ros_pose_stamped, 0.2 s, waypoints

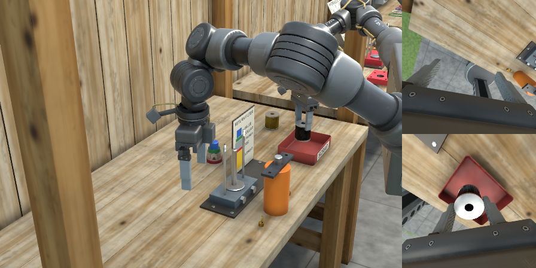R 373 -425 125, 0 0 -100, 59 -80 0, 55. L 549 333 330, 0 0 -100, 0 -100 0, 110. Base. Camera 256 1306 905, 25 -87 -43, -96 -26 -2
right_pose: {position: {x: 0.3729, y: -0.4252, z: 0.1253}, orientation: {x: 0.950, y: 0.313, z: -0.001, w: 0.000}}
right_gripper: {position: 0.0548}
left_pose: {position: {x: 0.5492, y: 0.3327, z: 0.3304}, orientation: {x: 1.000, y: 0.000, z: 0.000, w: 0.000}}
left_gripper: {position: 0.1100}
base: {forward: 0.0000, left: 0.0000, turn_left: 0.000}

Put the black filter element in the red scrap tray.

right_pose: {position: {x: 0.3728, y: -0.4250, z: 0.1264}, orientation: {x: 0.950, y: 0.312, z: 0.000, w: 0.000}}
right_gripper: {position: 0.0485}
left_pose: {position: {x: 0.5487, y: 0.3329, z: 0.3306}, orientation: {x: 1.000, y: 0.000, z: 0.000, w: 0.000}}
base: {forward: 0.0001, left: 0.0000, turn_left: 0.000}
